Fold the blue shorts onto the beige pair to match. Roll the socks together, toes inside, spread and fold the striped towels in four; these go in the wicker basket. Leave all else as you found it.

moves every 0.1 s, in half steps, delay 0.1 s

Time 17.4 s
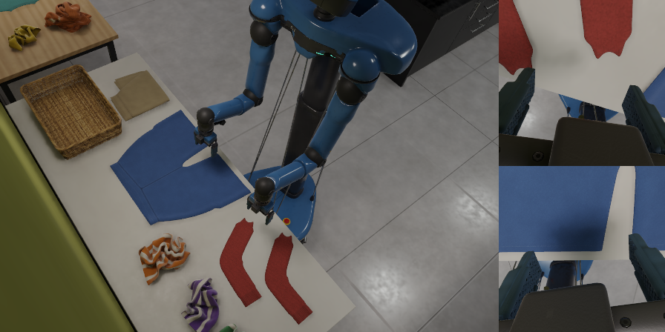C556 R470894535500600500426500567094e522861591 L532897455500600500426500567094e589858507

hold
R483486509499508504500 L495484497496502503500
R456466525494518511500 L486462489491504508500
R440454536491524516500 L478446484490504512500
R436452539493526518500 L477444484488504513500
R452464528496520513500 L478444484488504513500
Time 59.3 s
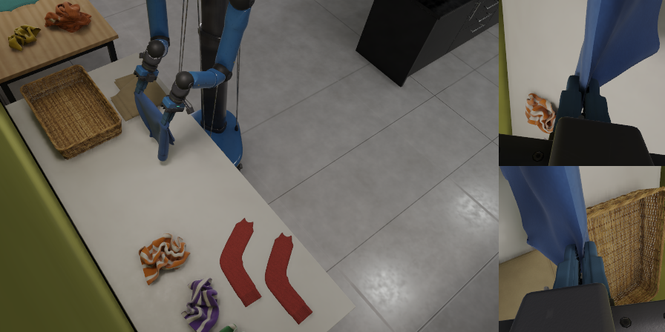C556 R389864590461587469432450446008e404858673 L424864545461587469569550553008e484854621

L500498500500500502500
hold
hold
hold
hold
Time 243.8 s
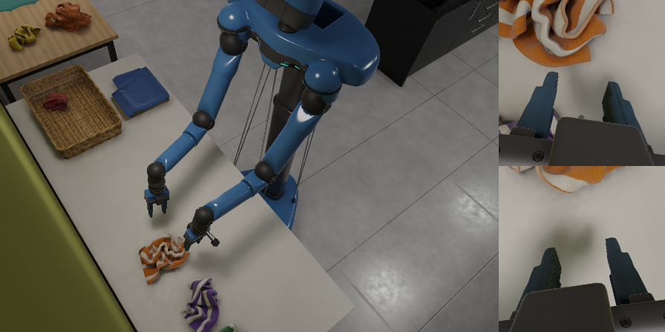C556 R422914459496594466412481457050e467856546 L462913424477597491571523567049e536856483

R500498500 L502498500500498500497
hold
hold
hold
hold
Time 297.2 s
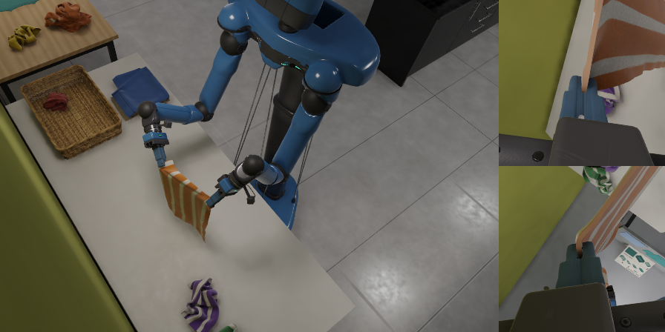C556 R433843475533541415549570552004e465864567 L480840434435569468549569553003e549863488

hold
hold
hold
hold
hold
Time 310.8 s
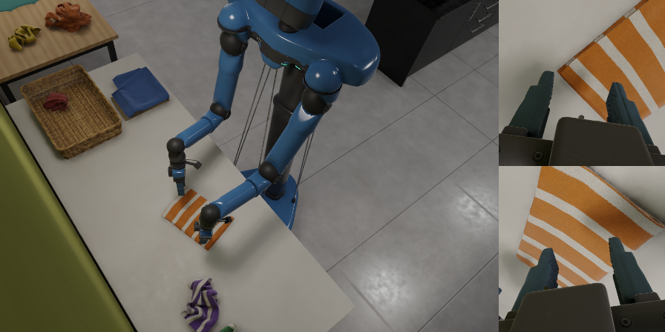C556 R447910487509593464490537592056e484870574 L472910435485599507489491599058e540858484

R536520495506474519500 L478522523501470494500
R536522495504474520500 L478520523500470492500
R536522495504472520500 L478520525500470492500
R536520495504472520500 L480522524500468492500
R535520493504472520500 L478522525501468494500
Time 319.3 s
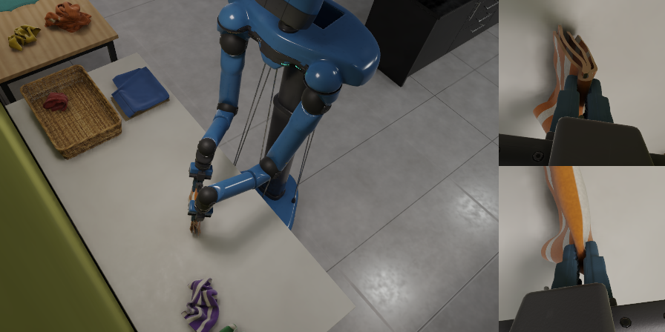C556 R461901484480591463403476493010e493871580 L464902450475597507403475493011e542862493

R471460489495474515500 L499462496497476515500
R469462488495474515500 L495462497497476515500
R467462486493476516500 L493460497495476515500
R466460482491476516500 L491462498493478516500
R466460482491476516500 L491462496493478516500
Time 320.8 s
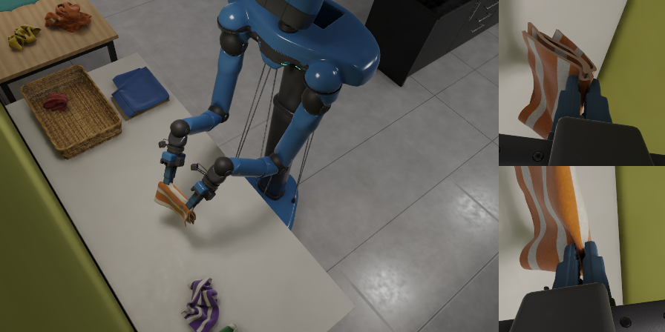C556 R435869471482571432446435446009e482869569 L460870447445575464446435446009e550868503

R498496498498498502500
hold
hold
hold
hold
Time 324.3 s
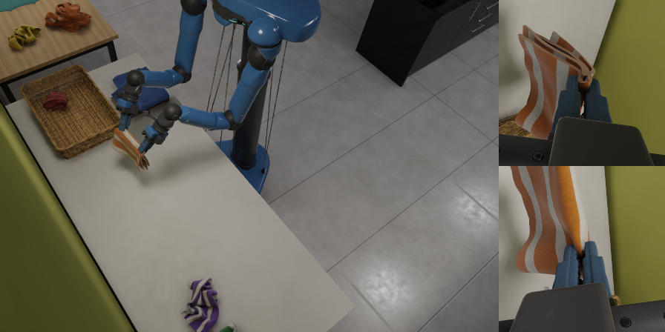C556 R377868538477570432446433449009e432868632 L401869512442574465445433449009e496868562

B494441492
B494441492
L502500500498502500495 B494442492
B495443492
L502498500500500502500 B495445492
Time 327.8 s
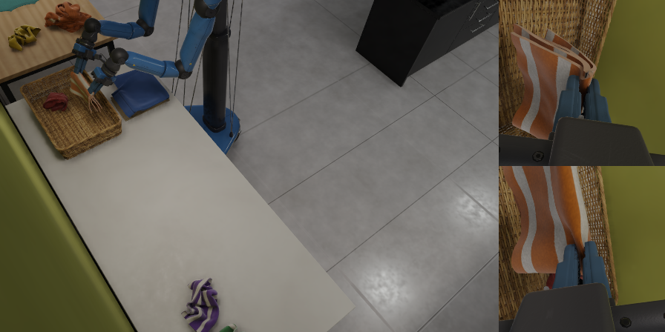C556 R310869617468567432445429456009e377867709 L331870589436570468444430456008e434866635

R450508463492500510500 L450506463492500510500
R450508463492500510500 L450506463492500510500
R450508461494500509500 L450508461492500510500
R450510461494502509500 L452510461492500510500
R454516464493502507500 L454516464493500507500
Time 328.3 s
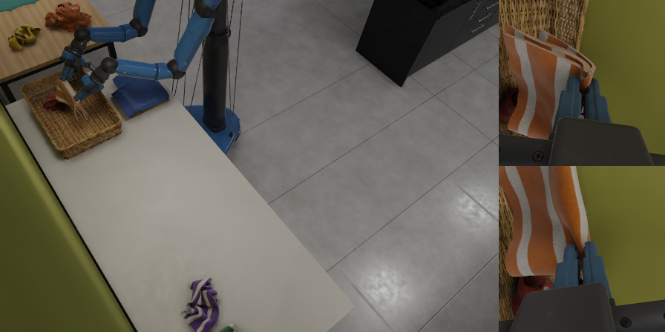C556 R296872606464559428450422461008e370863703 L317873579431562464450422461008e427862630

R459522469493500507500 L459522469493500507500
R464530474495500505500 L466530474
R471540477496500503500 L471540479497500505500
R476550482 L476550482
R480556483 L480556483
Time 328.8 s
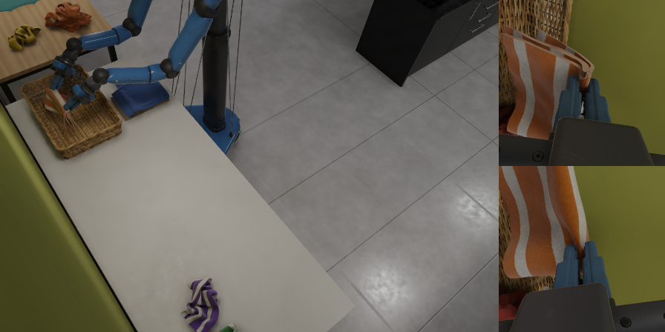C556 R284880598461554426454419465008e364858697 L306881570428557461454418465008e420858626

R483558485 L482558483
R483556485 L483558485
R484558489 L486556489
R488556492502500500500 L490554492500500498500
R505552505505500495500 L505552505503500493500
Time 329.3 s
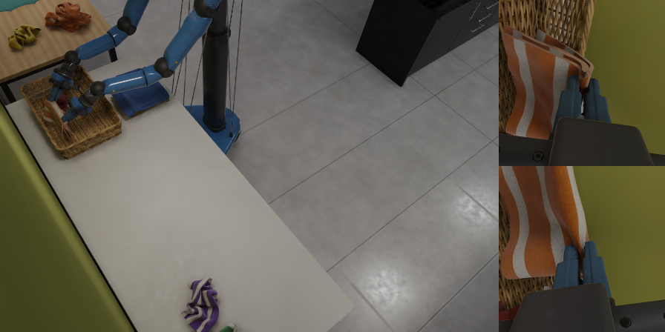C556 R279896593461554426454418465008e359853693 L301897566427557461455418465008e415854623

R522548518506500491500 L520548517508500490500
R534546526508502488500 L534546526510500488500
R541542531512500487500 L541544531509500486500
R541544531513500485500 L539544531513500485500
R536546526515500483500 L536546528515500483500
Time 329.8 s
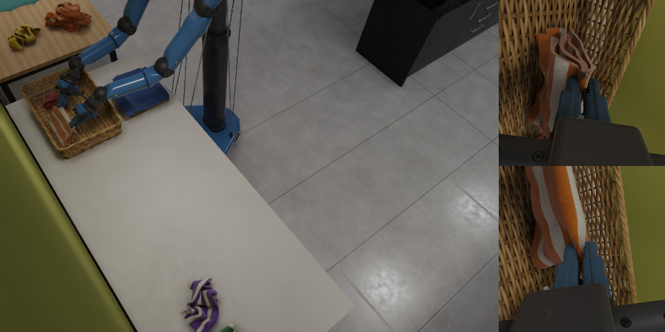C556 R285910598466563430447426459008e360855694 L306911570433566465447425460008e416855624

R531548522515500481500 L531548524515500481500
R529548523516500478500 L529548523516500478500
R529548525516500478500 L529546523518500478500
R529542523515500481500 L531544522516500478500
R524534520513500483500 L526534519513500483500
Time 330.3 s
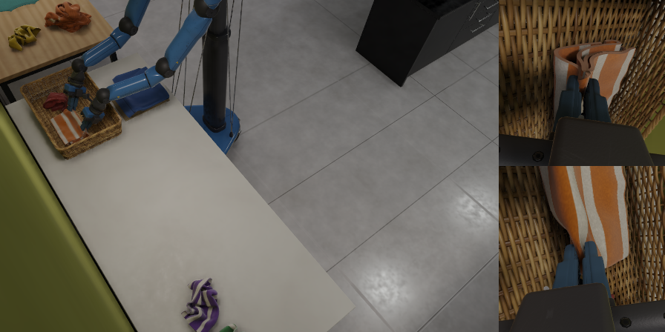C556 R294923605479577440435443450008e361855695 L315924577447581476435443450008e416855624

R517524513510500488500 L517524515510500488500
R510512508 L509512506
R505504503504500497500 L502504502
hold
L500498500502500498500
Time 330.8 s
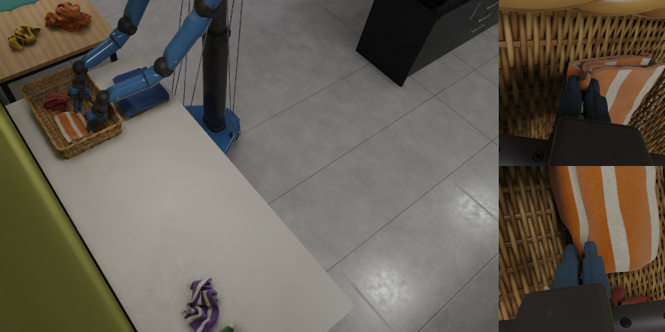C556 R298929608486583446430453446008e360854693 L319930580454587482431452446008e415854623

R500498500
hold
hold
hold
R505498505503498495500 L507498505503500495500
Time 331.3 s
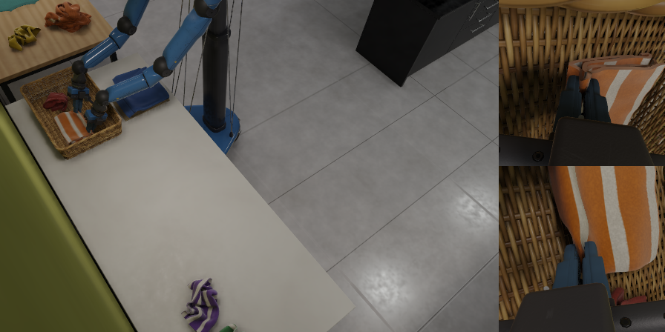C556 R298929608486583446430453446008e360854693 L319930580455588482430453446008e414853623

R510496508508498490500 L512498510508500490500
R517494513511500486500 L517496513511500486500
R522494516515500481500 L519492515515500481500
R522494518516500478500 L522494518516500478500
R522496516516500478500 L524496518518500478500
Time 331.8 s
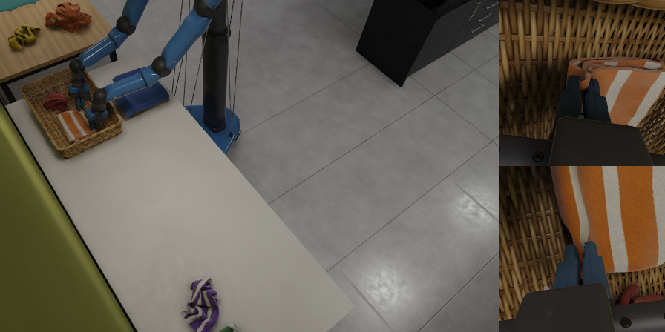C556 R302928611497589454425467442008e358853692 L323929583466594491426467442008e413852622

R522500516516500478500 L522498516518500478500
R520500517516500478500 L522502516516500478500
R517502515515500483500 L517502513513500483500
R512502510510500488500 L512500510510500488500
R507500505
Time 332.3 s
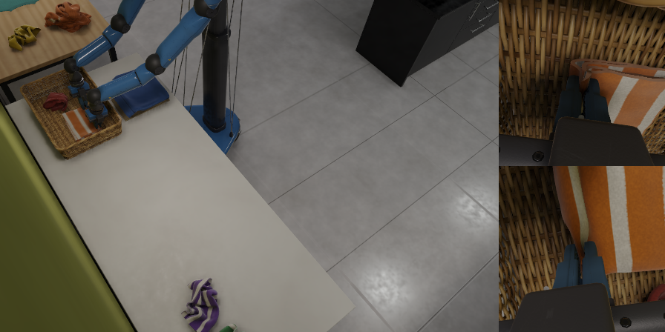C556 R307928615513593467421489439008e354847688 L328929587483598504422489439008e407846619

R503498504502500498500 L502500502
hold
hold
R500500500500500500506 L500500500500500500510
L500500500500500500506
hold
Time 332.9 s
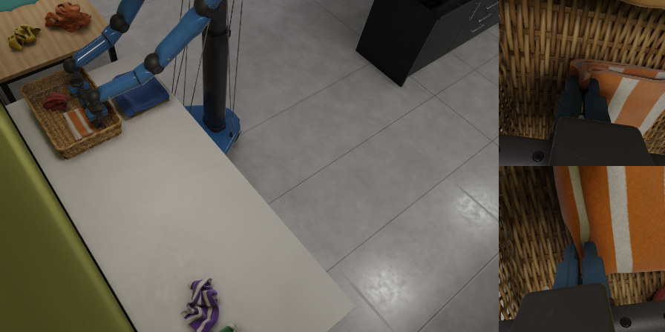C556 R307928616515593467421491439008e353846687 L329929588484599505422491439008e406844618

hold
hold
R500498500500500500497 L500498500500500500497
hold
hold
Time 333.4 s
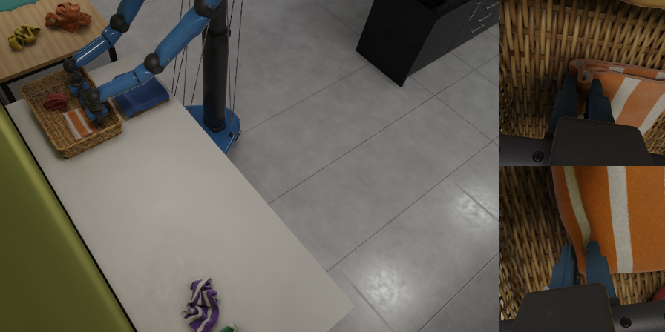C556 R307928615515593467421491439013e353846687 L329929588485599505422491439013e406844618

R500500500500500500515 L500500502500500500513
hold
hold
hold
hold
hold
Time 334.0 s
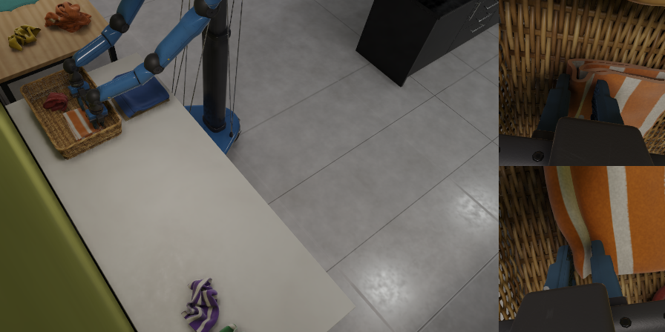C556 R307928615515593467421491439027e353846687 L329929588485599505422491439026e406844618

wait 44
R502498502500500500513 L500498500500500500513
hold
R500500500
L502500500
R500500500
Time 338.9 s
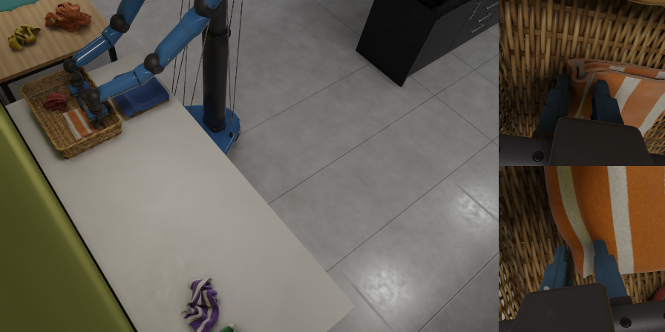C556 R308928616515593467421491439029e353846687 L329929588485599505422491439026e406844618

hold
R500496500 L500496500500500500503
R498480500498500502500 L500480498498502502500
R494462501495500507507 L499462494495502507505
R490444502494500509500 L500442490492502510500
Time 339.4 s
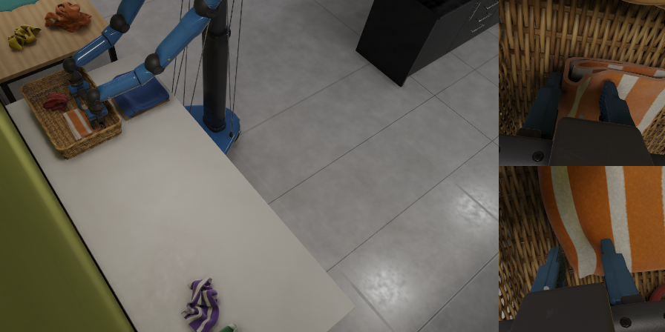C556 R307926615514593467421490439040e354847688 L329927588484599505421490439042e407846618

R489430504491504508509 L502430489490506510500
R488438511491508504500 L510436488486514513500
R487454517490512502510 L516450487484522511503
R485462517490514500500 L518458488484526511500
R485464519491514498500 L516460489486528511500
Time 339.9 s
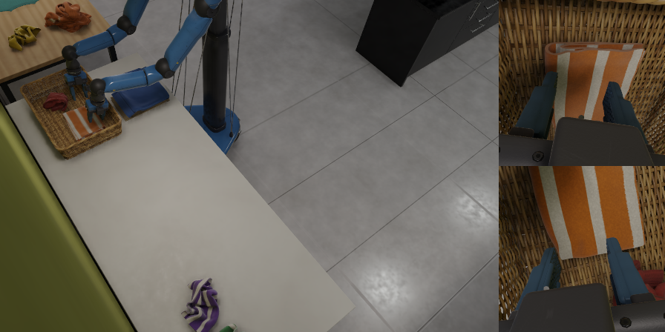C556 R304911618506591459419481445051e359855696 L330911584473596496417475450050e417855623

R485464519491514498500 L516460489485528509500
R485464519491514498500 L516458489483528509503
R485462519492514500500 L518458488484526511500
R485464519492514500504 L518458488484526511500
R485464519491514498500 L518460490484528511500
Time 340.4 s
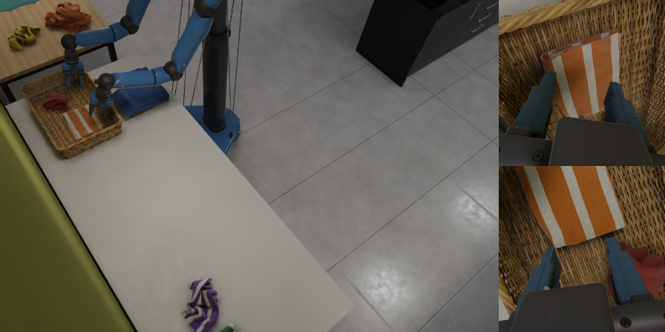C556 R300900623501587451412478458051e361859702 L335899581461592491411460477053e426861625

R485462519491514498505 L517458491484528511503
R485462519492514500500 L517458491484526511500
R485464517492514500500 L517460491486526511500
R489472514492512500500 L513468491489520508500
R492480512494508499500 L509476494491514506500
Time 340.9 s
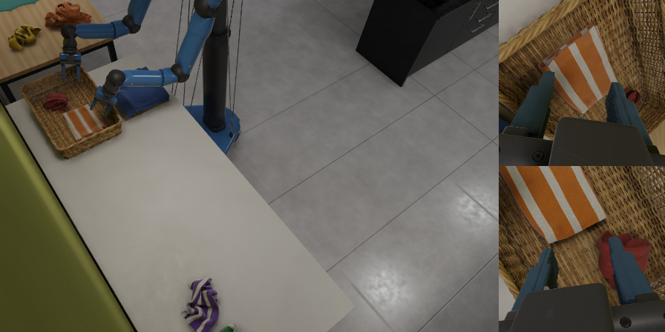C556 R295890628495583444407476473056e362861706 L340888578449585489414449508056e433864626

R495490505 L506488497494508503500
R498496500
hold
hold
hold
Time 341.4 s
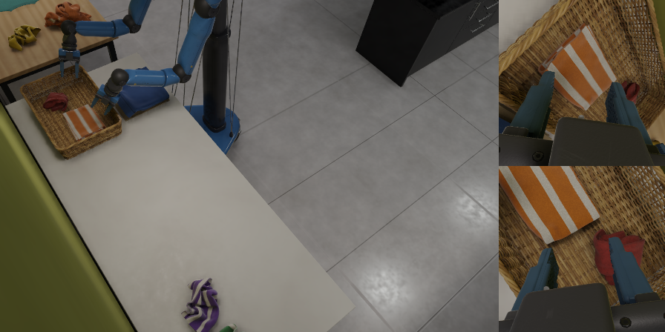C556 R294887630493581442406475477056e362861707 L341885578446583489416448516056e435865626

hold
hold
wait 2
R504500499502504498500 L502500502498506498500
R508500500503510495500 L503502506493514495500
R512500500505514493500 L505502507489522494500
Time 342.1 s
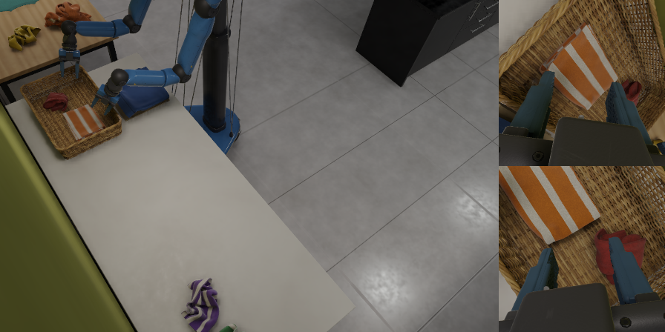C556 R295888630493582443405477479056e362861707 L341885578446584489416449519056e435865626

R516500501505518493500 L508502509488528492500
R516500501507518493500 L510502508486530491500
R516502501506518491500 L508502509486530491500
R516500501506520491500 L508504509486530491500
R516502501506520491500 L508504509486528491500
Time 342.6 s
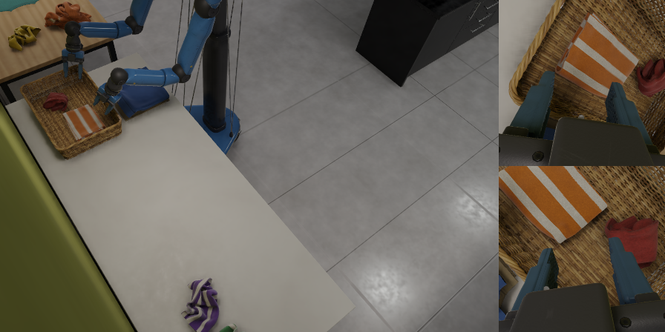C556 R299888630490586449401485495056e365862706 L343886580450587492422459547056e434864626

R516502501506518491500 L508504509486528491500
R516502501506518491500 L508504509484530491500
R518502500506518491500 L508504511486530491500
R520502500506520491500 L508504511486530491500
R522502498506522491500 L504504511486530491500
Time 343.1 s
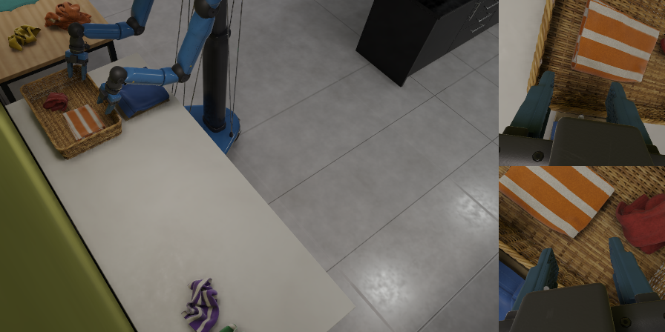C556 R304889630489589457401494512056e367862705 L345887583456590493436474573056e434864627

R525502493507524493500 L501506516487530488500
R529504490509526492500 L498508519489530488500
R534506487508526490500 L496510521489530488500
R536506487506526491500 L494510522489530488500
R534506487507526493500 L494510522489528488500
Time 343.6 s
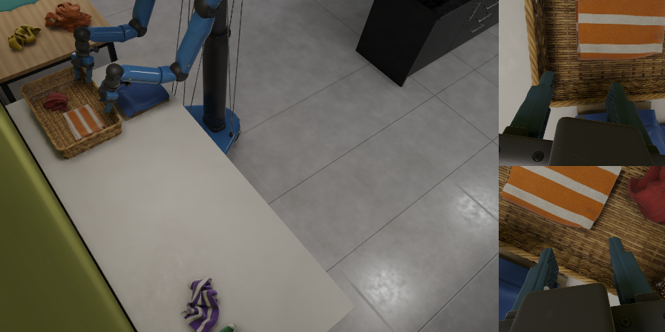C556 R312890627487593466407500536056e370863702 L345889587465593494459490590056e431864628

R529506490507522495500 L496508519492522489500
R521504492505516495500 L496504513495516493500
L497502507
R504500499500502498500 L500500502498502500500
hold
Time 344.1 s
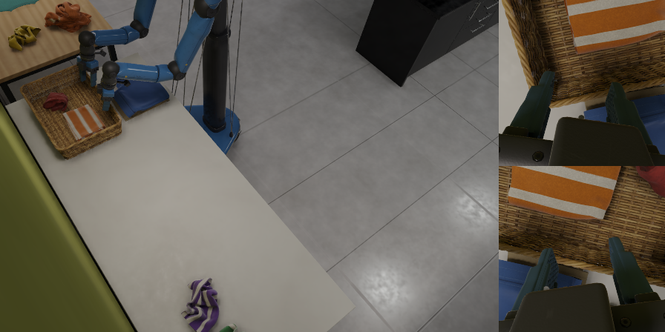C556 R317891625487595472413503550056e373863700 L344891591470595494473498596056e429863628

R500498500500500500500 L500500500500500500500
hold
hold
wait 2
L502498500
R500500502
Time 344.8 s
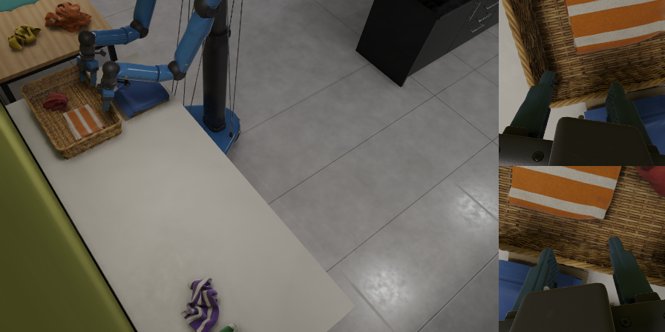C556 R317891625487595472413503550056e372862700 L344891591470595494473498596056e429863629

hold
L500500500
hold
B500501500
B500503500
B500507500
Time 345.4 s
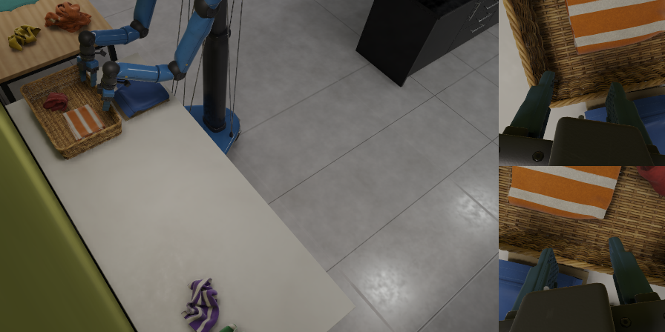C556 R317891625487595472413503550056e373863700 L344891591470595494473498596056e429863628

B500511500
B500514500
B500517500
B500521500
B500524500
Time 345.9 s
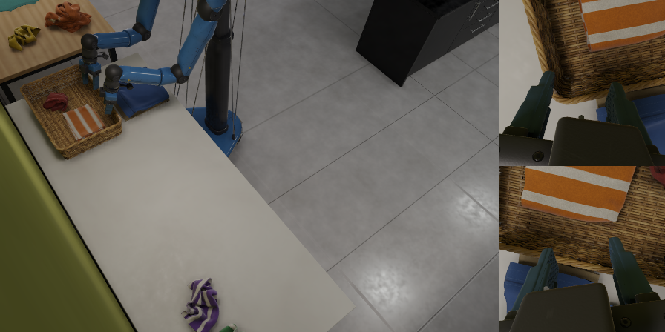C556 R322891619487595472413503550056e377863695 L349891585470595494473498596056e433863623

B500527500
B500530500
B500534500
B500537500
B500540500
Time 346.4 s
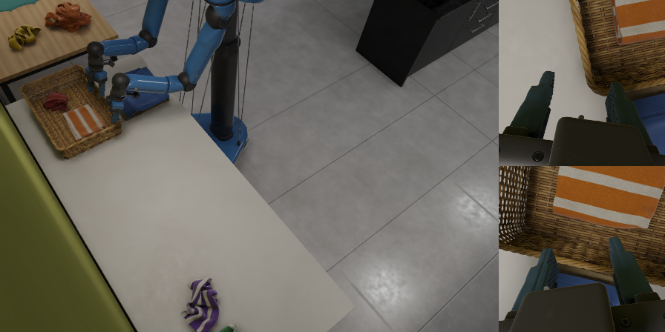C556 R332891606487595472413503550056e386863683 L359891572470595494473498596056e443863611

B500542500
B500545500
B500547500
B500550500
B500552501
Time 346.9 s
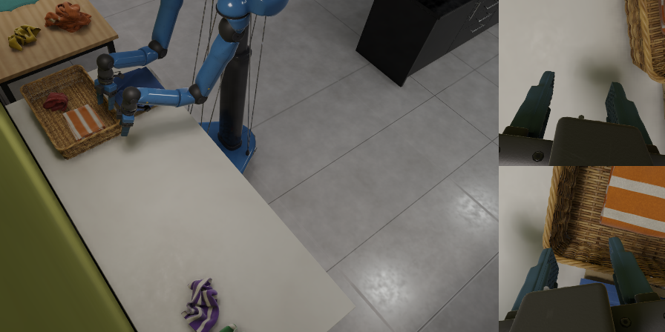C556 R348891587487595472413503550056e401863664 L374891552470595494473498596056e457863592

B500554500
B500556500
B500559500
B500560500
B500561500
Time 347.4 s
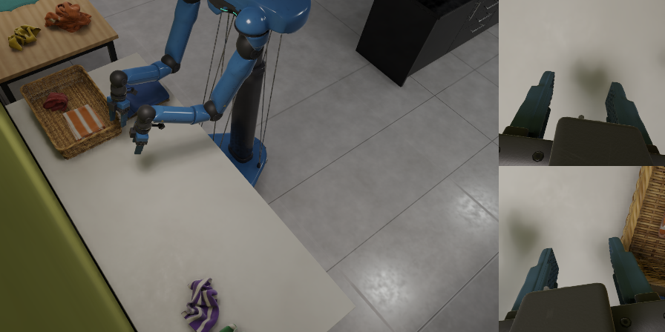C556 R367891562487595472413503550056e420863639 L394891527470595494473498596056e476863568

B500563500
B500564500
B500564500
B500565500
B501566500
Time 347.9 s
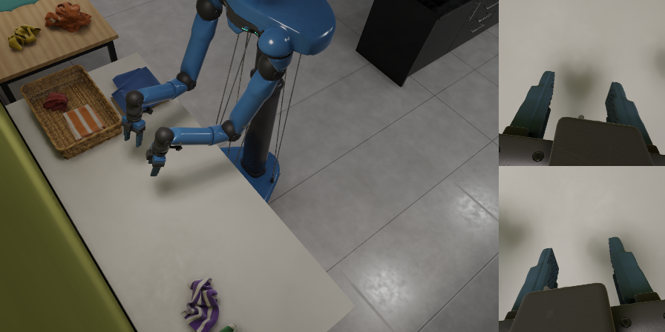C556 R389891534487595472413503550056e442863612 L416891499470595494473498596056e498863540

B501566500
B500567501
B499567501
B500566500
B500566500
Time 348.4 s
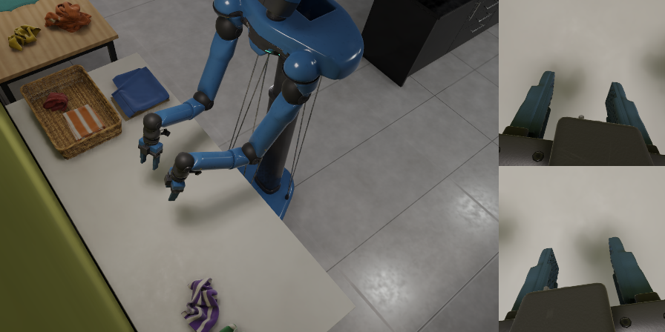C556 R412891504487595472413503550056e464863582 L439891470470595494473498596056e521863511

B500566500
B500564500
B501564500
B500563500
B500561500
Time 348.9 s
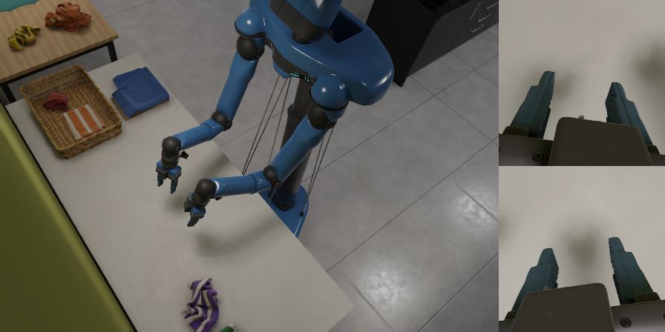C556 R434891476487595472413503550056e487863554 L461891441470595494473498596056e543863482

B500560500
B500559500
B500556500
B500554500
B500552500
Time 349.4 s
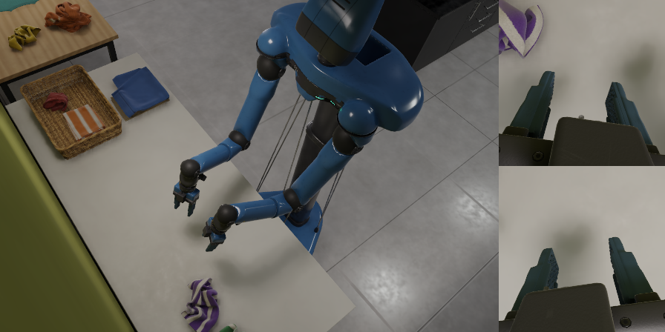C556 R454891450487595472413503550056e507863527 L481891415470595494473498596056e564863456

B500550500
B500548500
B500545500
B500542500
B500540501
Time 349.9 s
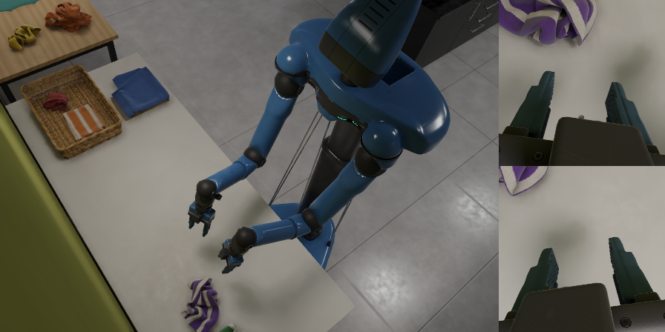C556 R471891429487595472413503550056e524863506 L498891394470595494473498596056e581863434

B500537500
B500533500
B500530500
B500528500
B500525500
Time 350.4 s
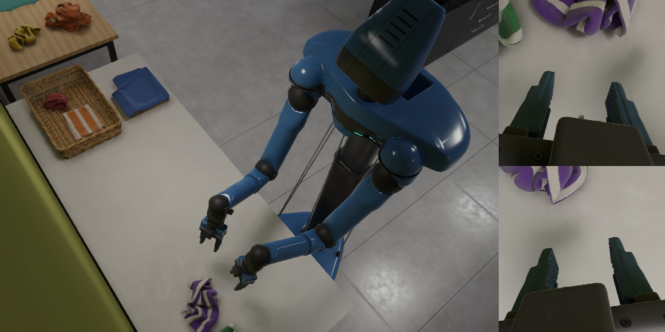C556 R483891414487595472413503549056e536863490 L509891379470595494473498596056e593863419

B500521500
B500517500
B500514500
B500511500
B500507500
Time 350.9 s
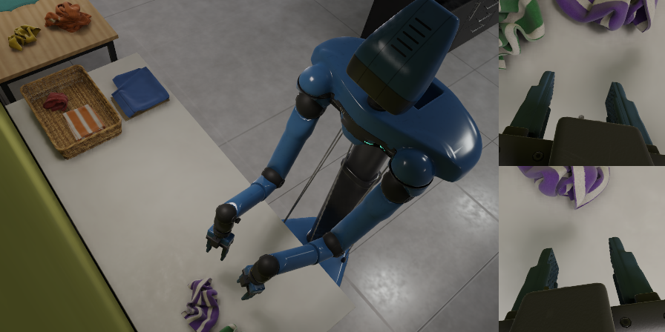C556 R489891406487595472413503549056e543863481 L516891371470595494473498596056e600863410

hold
hold
hold
hold
L504500497 B500500499
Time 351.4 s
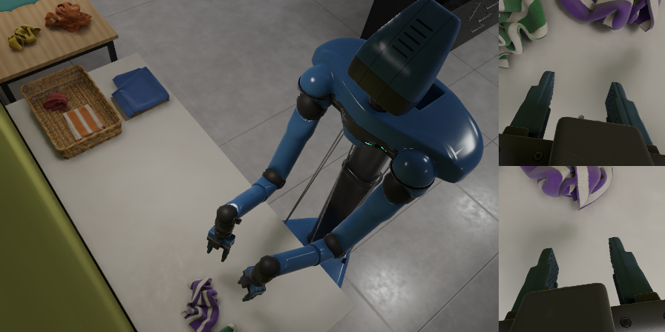C556 R489891405487595472413503549056e544863480 L516891371470595494473498596056e601863409

L507500495 B500500498
L509500492500498500500 B500500496
L511498492 B500499494
L513498491500496500500 B501499493
L516500489500496500500 B501499492
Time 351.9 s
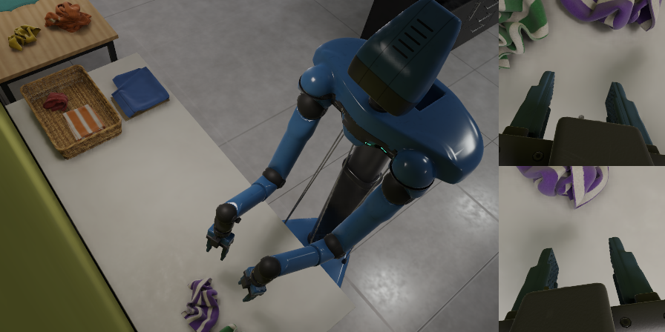C556 R488891407487595472414503551056e544863481 L517891370470595494473498596056e601863409

L517500484500496500500 B500499490
L521500482500496500500 B500498488
L525498481500494500500 B501498487
L526498479500494500500 B501498486
L528500476500494500500 B501498484
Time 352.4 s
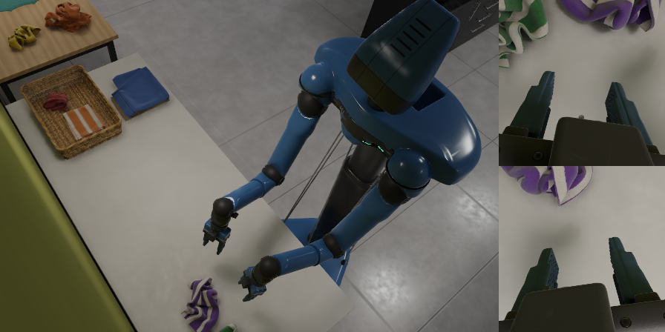C556 R484891413485595472416503554056e543863484 L517891370470595494472498596056e600864409

L530500474500494500500 B501498483
L531500473500492500500 B501498482
L535500473500492500500 B501498481
L539500470500492500500 B501498481
L539498468500492498500 B500498480
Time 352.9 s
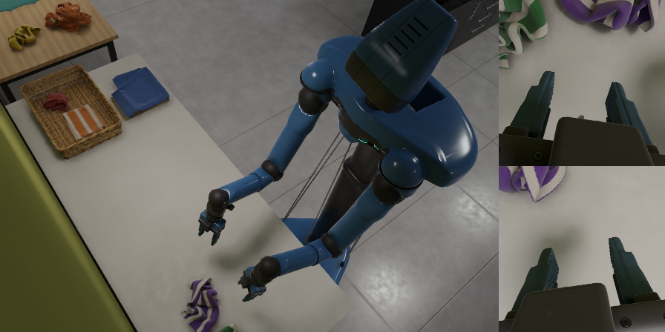C556 R479891423484595474420503560056e543863490 L517891370469595494472497596056e599866410

L539500468500492498500 B501497478
L541500468498490500500 B501497478
L540500466500490500500 B501497478
L542498465500490500500 B501497477
L544500465500490500500 B501497476
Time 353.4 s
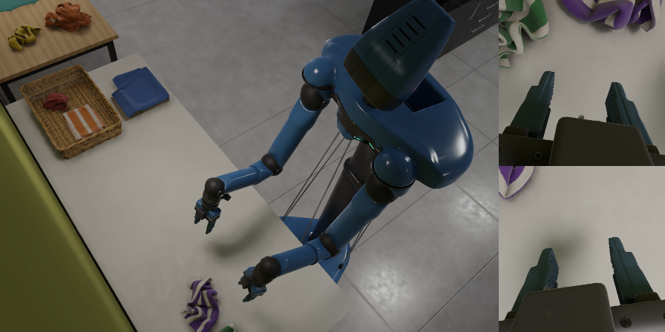C556 R473891436481595475425503567056e542863497 L517891370470595494472497596056e597867412

L544500465500490500500 B501497476
L544500463500490498500 B501497476
L544500463500492498500 B501497476
L544500465498492500500 B501497476
L544498465498490500500 B502497476
